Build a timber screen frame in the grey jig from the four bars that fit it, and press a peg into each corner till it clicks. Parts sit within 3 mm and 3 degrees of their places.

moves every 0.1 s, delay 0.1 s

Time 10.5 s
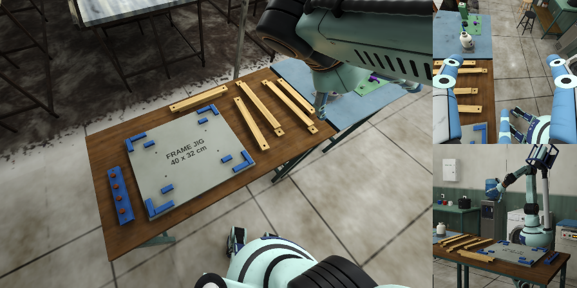C561 R573559317577560521506526404142t500418647i571541647m429541647e559502227

hold
B501501504
B504502515
B509504529
B513506544
B516508556
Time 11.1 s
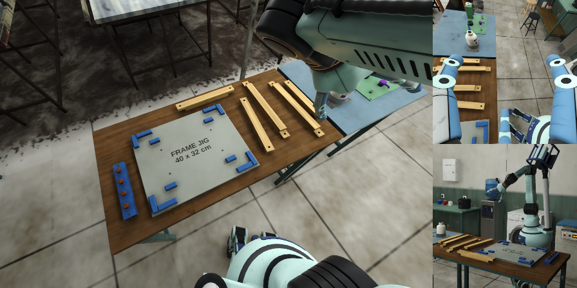C561 R573559317577560521506526404142t500418647i571541647m429541647e559502226

B518509564
B520510569
B520511572
B520511573
B519511570
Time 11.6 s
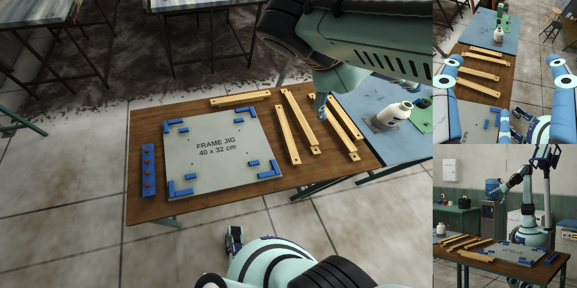C561 R573559317577560521506526404142t500418647i571541647m429541647e559502225

B517509561
B515507552
B511505539
B507504526
B503502512
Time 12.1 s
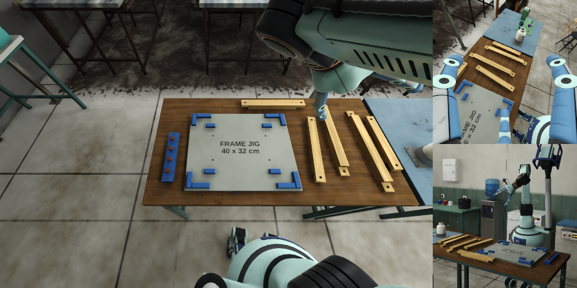C561 R573559317577560521506526404142t500418647i571541647m429541647e559502226

hold
hold
hold
hold
hold
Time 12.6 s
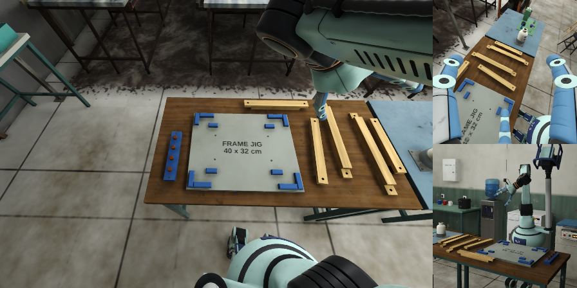C561 R573559317577560521506526404142t500418647i571541647m429541647e559502227

R500502501501502501500t500511500i491495500m509495500
R501505502503504503500t500512500i490494500m510494500
R502508504506508505500t500511500i491495500m509495500
R502511505508511506500t500507499i491495499m509495499
R502513506510513507500t500506500i491495500m509495500
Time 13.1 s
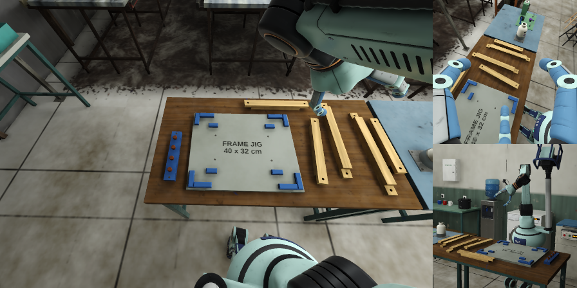C561 R574562318576563518496532405123t500431647i560535647m440535647e558502228

R502513507510513508500t500505500i491495500m509495500
R503513507510513508500t500506500i490494500m510494500
R503513507510514507500t500507500i490494500m510494500
R503513506510514507500t500508500i490494500m510494500
R503513506509514507500t500508500i490494500m510494500
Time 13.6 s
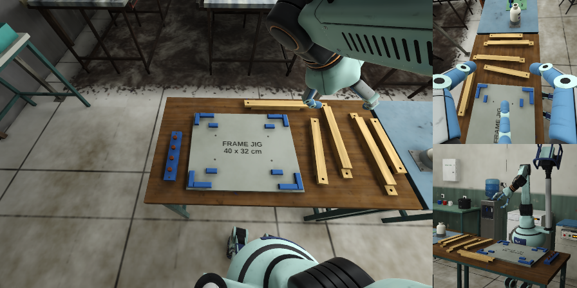C561 R575569322571570512468547417094t500441647i546526647m454526647e556502234

R503513506509514507500t500508500i496498500m504498500
R503513506509514506500t500508500i496498500m504498500
R503513507509514506500t500508500
R504512507509515506500t500502500i495497499m505497499
R504512506509515506500t500513498i481489495m519489495
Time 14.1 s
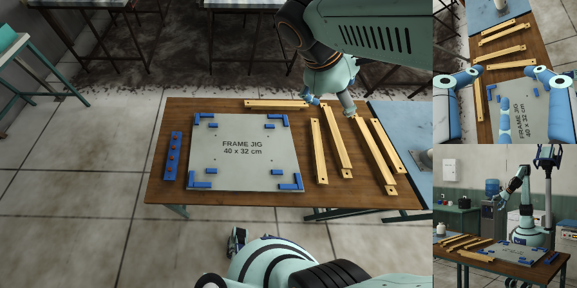C561 R577577325564576506443554438074t500453647i538522647m462522647e554503239

R504512506509515505500t500504499i495497499m505497499
R504512506509515505500t500516497i486492496m514492496
R504512507509515505500t500497501i510506502m490506502
R504512507509515505500t500496501
R505512506508516505500
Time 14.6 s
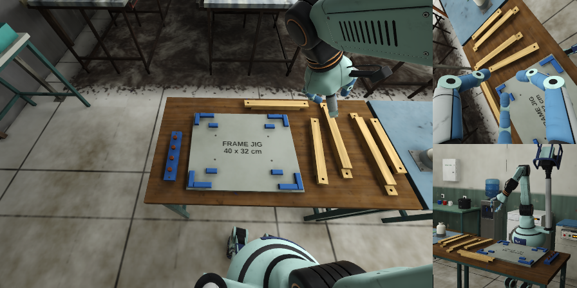C561 R579583328558581502424555467054t500462646i529517645m471517645e554504245

R505511506508516505500
R505511506508516505500
R505512506508516505500
R505511507508515504500
R506511507508516504500
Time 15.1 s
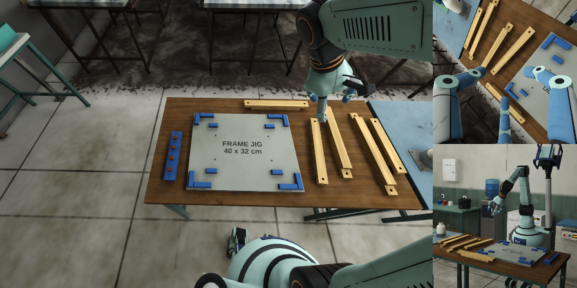C561 R581590331550586498414550500069t500457646i537522646m463522646e554506251

R506511506508516504500
R507511506508516504500
R506511506507516504500
R506510507507516504500
R507511507507517504500
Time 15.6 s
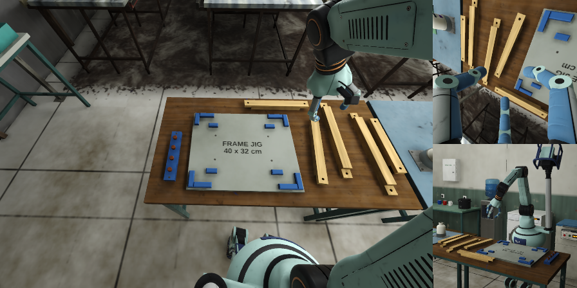C561 R584596335543590497415542533069t500457646i537522646m463522646e556507256

R507511506507517503500
R507510506507516503500
R507510506507516503500
R508510506507517503500
R508510506507517504500
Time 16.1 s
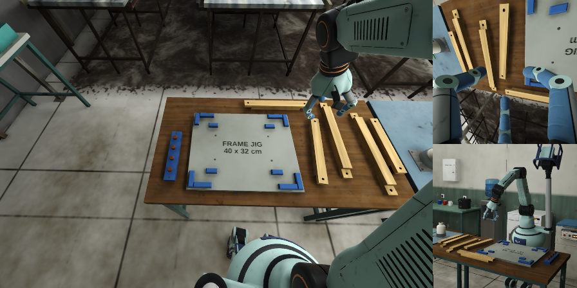C561 R588602338537593496429531563069t500457646i537522646m463522646e558509261

R508510506506516504500
R509509506506516503500
R509509506506517503500
R509510505506517503500
R509510505506517503500
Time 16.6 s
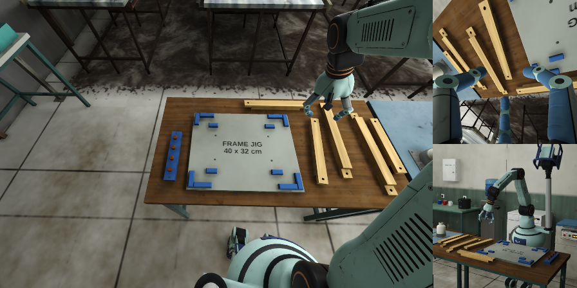C561 R593607341529596496451518585069t500457646i537522646m463522646e560512265

R509509506506517503500
R510509506506517503500
R510509505506517503500
R511509505505517502500
R511510505505517502500
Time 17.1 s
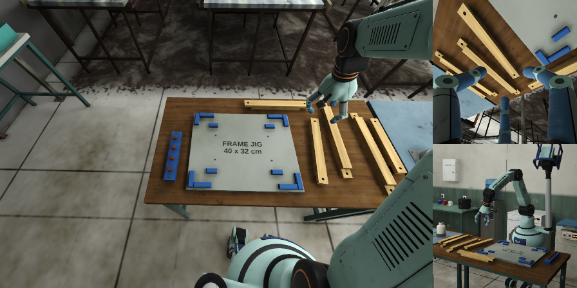C561 R598612344523597498481506598069t500457646i537522646m463522646e564514269

R511510506506517503500
R511510505506517503500
R512510504505517503500
R511510505505518503500
R512510505505518503500
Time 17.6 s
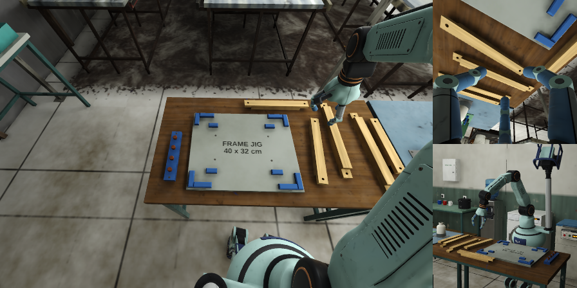C561 R604618347518598501513497599069t500457646i537522646m463522646e567517273

R513511504505517502500
R513511504505517502500
R512512504505518503500
R513513504505517503500
R514513503504517503500
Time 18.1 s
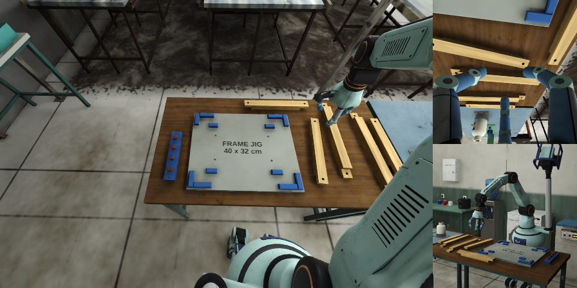C561 R610624350514599505545489589069t500457646i537522646m463522646e572520276

R514514503504518503500
R514514504505518503500
R514515503505517502500
R514515503504517502500
R515515502504517503500
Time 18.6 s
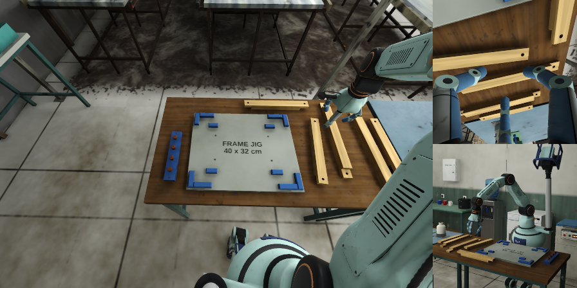C561 R618632352511599508572486568069t500457646i537522646m463522646e577524279

R515515502505517503500
R516515502505518503500
R516515502504518503500
R516515501504517503500
R516514501504517503500
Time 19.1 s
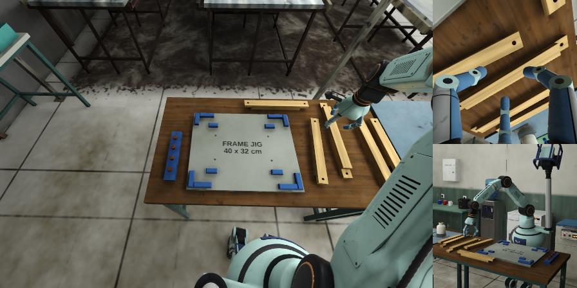C561 R626640353509599513591487539069t500457646i537522646m463522646e583529283

R516513500504518503500
R517512500505518503500
R516512500504517502500
R515509500504515502500
R513507500503513502500
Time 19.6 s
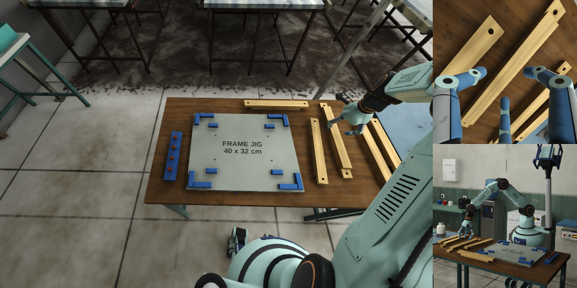C561 R635647353508598517599490507069t500457646i537522646m463522646e589534284

R510505500502510502500
R506503499502506501500
R503501500501503500500
R500500500
hold
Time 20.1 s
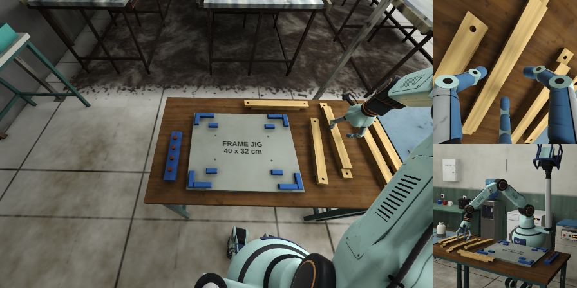C561 R639649353509598519600493494069t500457646i537522646m463522646e592536285

hold
R501507500501500500500
R502515499
R502521499
R501523499
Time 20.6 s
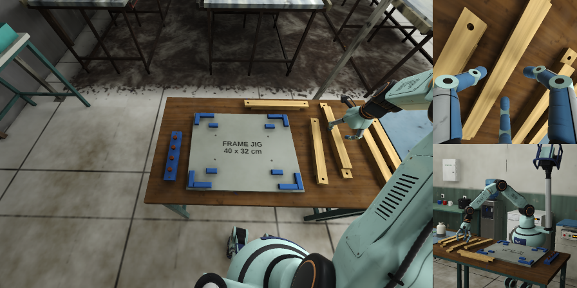C561 R639653353509598520600493494069t500457646i537522646m463522646e592537285

R501520500
R500514500t500506500i495497500m505497500
R500508500t500512500i490494500m510494500
R500504500t500512500i490494500m510494500
Rt500511500i490494500m510494500
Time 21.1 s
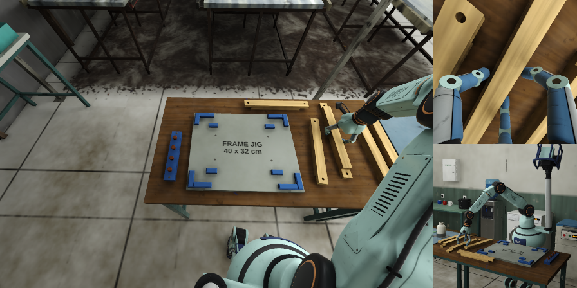C561 R639661353509598520600493494055t500465647i531518646m469518646e595542288

R500500500t500502499i498498499m502498499
Rt500505498i495496498m505497498
Rt500508496i493494496m507494496
Rt500508497i493494497
Rt500511498i493493498m507494498
Rt500511498m505494499
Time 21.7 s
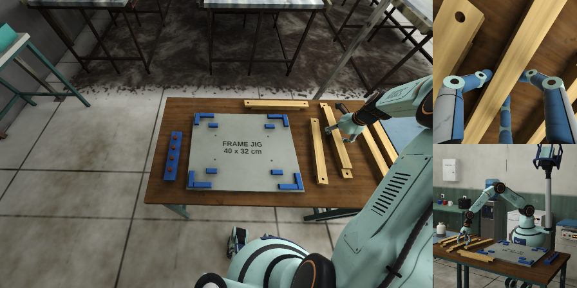C561 R639661353509598520600493494044t500468646i524516645m476515645e595542288

Ri496494499m504494499
R500499500t500510497i496493498m503493498
R500492500
R500483500
R498468499i497492498m503492498
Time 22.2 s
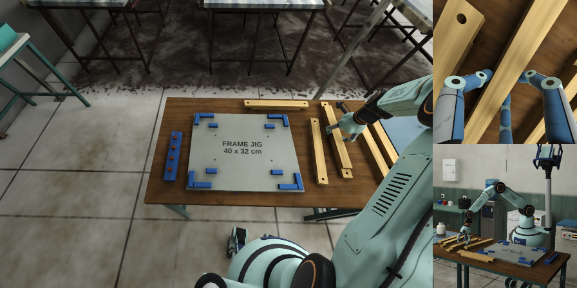C561 R639659353509598520600493494042t500468647i523515645m477515645e594542288

R493458497500497500500
R479462490500491500500
R466476484500486500500i498492498m502493498
R459488481500483500500
R458496480500482501500
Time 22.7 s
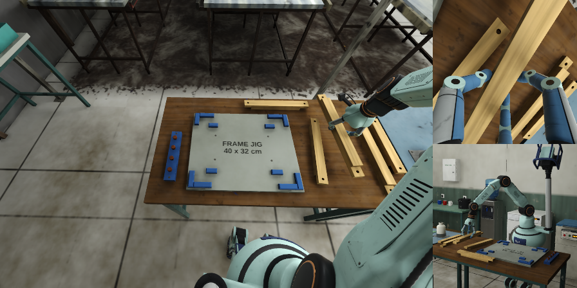C561 R629642348506597522599492509042t500467647i523515645m477514645e587529280

R457499481500481502500
R457500481500481501500i499492499m501493499
R457500480500482501500
R457500480500481501500
R457499480500481501500
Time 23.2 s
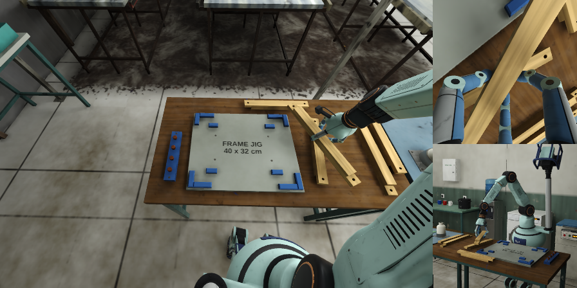C561 R605642337497597523590493542043t500467647i524514646m476514645e577519272

R458499481500482501500
R457500481499482502500
R457500481499481502500
R457500481500481501500
R458499481500482501500
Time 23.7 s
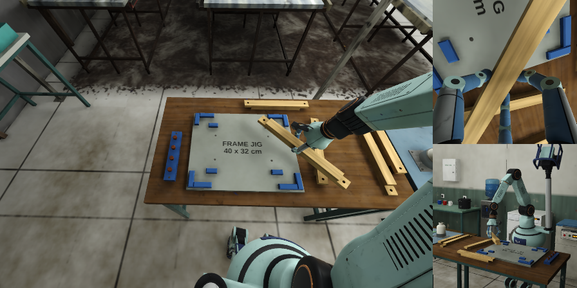C561 R581642327488597521571494571043t500467647i524514646m476514646e569513266

R458499486499482501500
R458499494499482501500
R457500498499481502500
R456500498500481502500
R456499489500482501500
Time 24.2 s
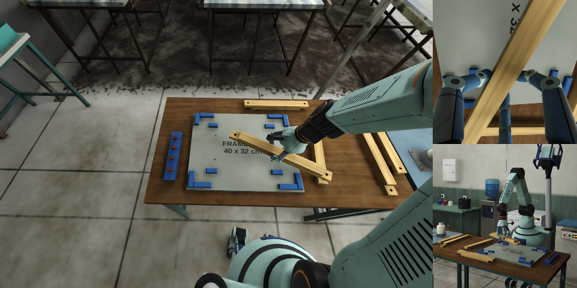C561 R558642322480597515542495590043t500467647i524514646m476514646e561511263

R456499478500482501500
R457499470499482501500
R459501467499483502500
R467508471499486502500
R477516478499489501500
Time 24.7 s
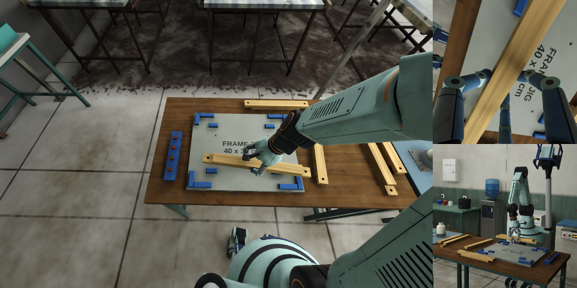C561 R535643309476597507511495599043t500467647i524514646m476514646e555508259

R488518488
R496514497500498501500
R500508499
R501502499500500500500
hold
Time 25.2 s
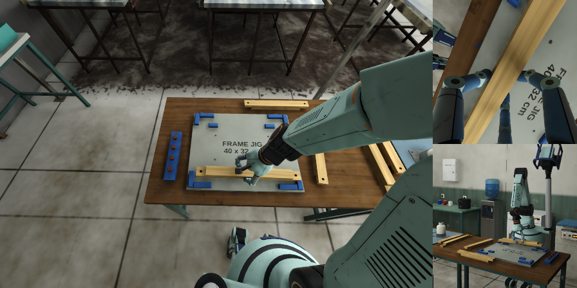C561 R530650304474597505503496600043t500467647i524514646m476514646e552511264

hold
R496500500
R492500500500500499500
R490500499
R491499499500499499500
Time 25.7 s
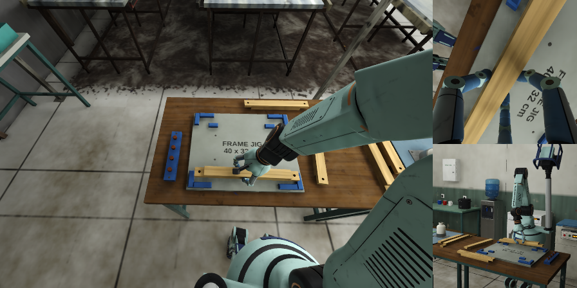C561 R528650304475597505503496600043t500467647i524514646m476514646e551511264

R495499499
hold
hold
R500504500
R499507500
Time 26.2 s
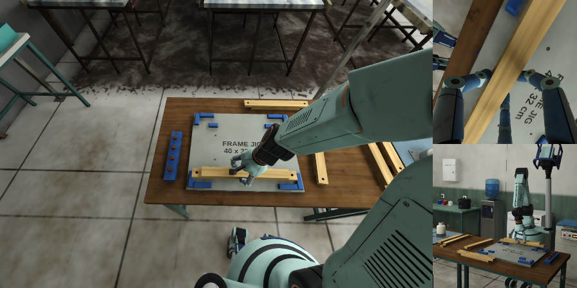C561 R526650304476597505502495600043t500467647i524514646m476514646e550511264

R500507500
R500506499500501500500
R501504497
R502502495i493496497m507496497
R504501497
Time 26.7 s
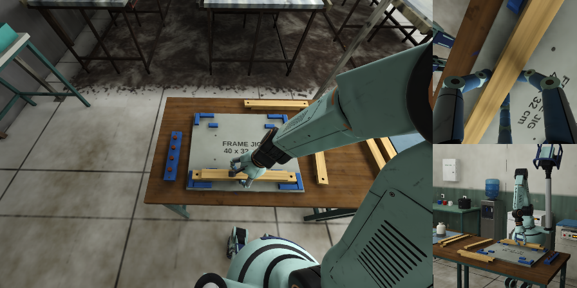C561 R526654303476597505503496600043t500467647i524514646m477514645e550513267

R505502500500500499500
R504503501500500498500i496494498m503494498
R501504502500500497500
R500503503
R500502504i498493498m501494499
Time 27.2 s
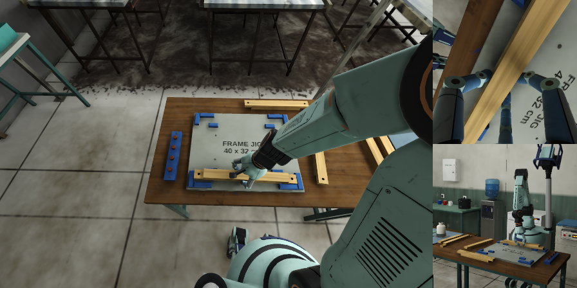C561 R528655303479598505503496600039t500467647i521515645m480514644e550513269

R500503504500500499500
R500504502
R499506500i500495499
R498507499
R498505499
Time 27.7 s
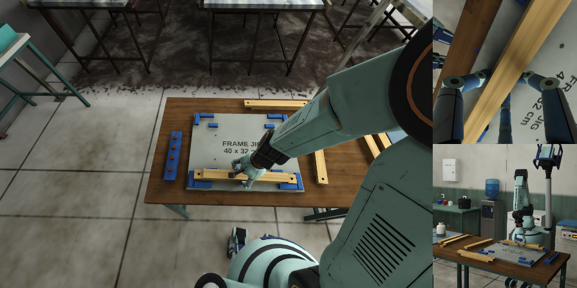C561 R527657303480598504503496600038t500466647i520514644m480513644e549514270

Ri501494500m499495500
hold
hold
R498497500
R498493501
R498491502499499500500i501492499m499494499
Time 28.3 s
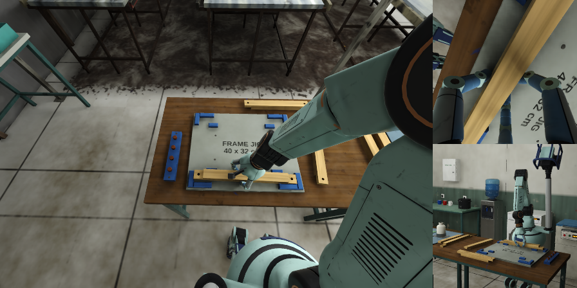C561 R527657303480598504503496600039t500467647i521514645m480514645e548514270

R498490502
R498491502499499500500
R498493502499499500500i503493500
R499496502
hold
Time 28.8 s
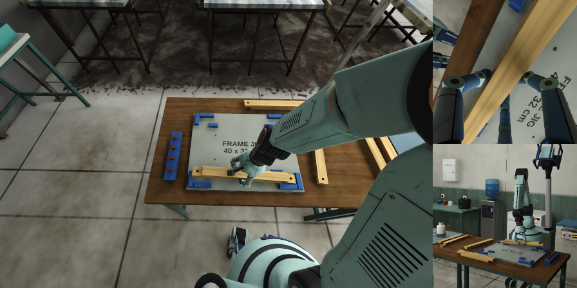C561 R526652303480598502502498600040t500466647i520514644m478513645e549512267

hold
R499503502501498500500
R498506503501497499500
R498507503501497499500
R499506502
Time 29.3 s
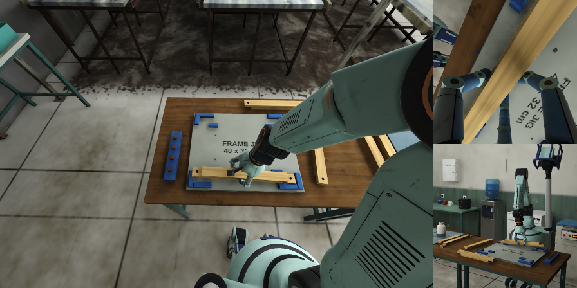C561 R526654304480598502499498600040t500465647i521513645m478511645e548513268

R500504500
R502503498
R504502499
R506502500500500499500
R504503501500500498500
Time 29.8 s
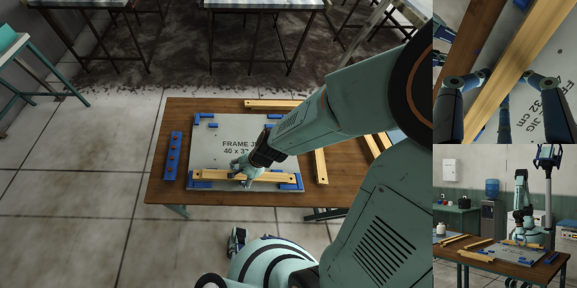C561 R526656303480598503498497600040t500465647i522513645m478511644e548514270

R501504502500500497500
R500503503t500514496m499496500
R500502505
R500503504
R500505503
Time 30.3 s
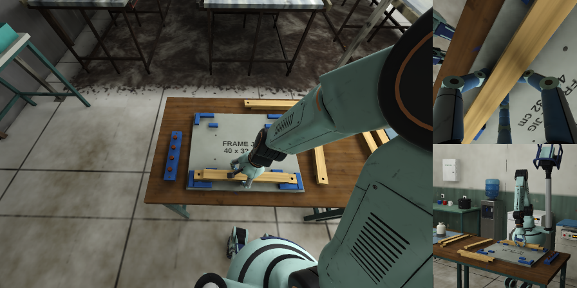C561 R527657304483599502499497600041t500464647i522512645m479511644e548515271

R498506501501499499500
R498507500
R498506500
Rt500513497i495497498m505499498
hold
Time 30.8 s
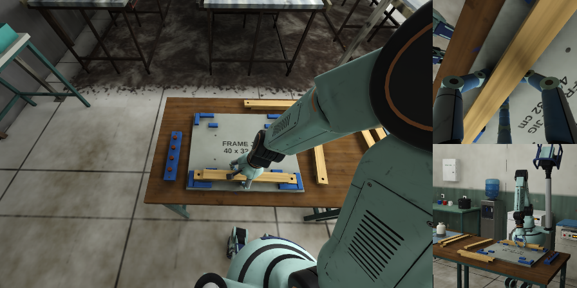C561 R527658303484599502498497600041t500466647i522514645m478512645e547515272

hold
R498504502501500500500t500508498i497496499m502497499
R498503503t500502500i500498500m500498500
Rt500498500i502500500m498500500
Rt500496500i504501500m496501500
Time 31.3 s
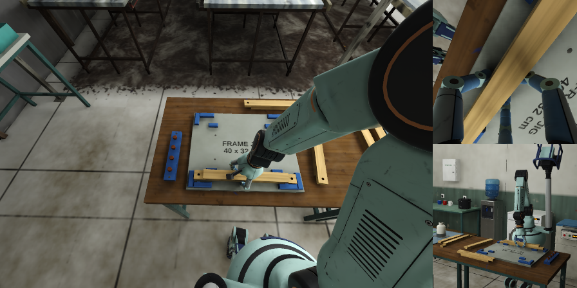C561 R527658303484599501498498600039t500466646i520515645m480513644e547516273

Rt500495500i506502500m494503500
Rt500493501i510504501m488506502
Rt500493501m486507503
R499502500t500493502i507502502m485508504
Rt500490502i506502501m481510504
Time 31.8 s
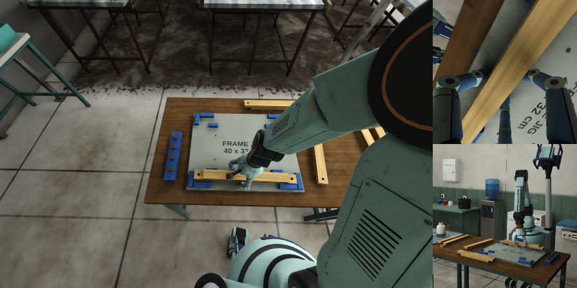C561 R527659303484599502498497600051t500462645i529519645m475515643e547516272

R501502499501501502500t500490502m480511504
R504501499501501503500t500491501i503501500m479511503
R505500499501501503500m479511503
R505500499502502503500m479509503
R505500499501502503500t500503499m492502502
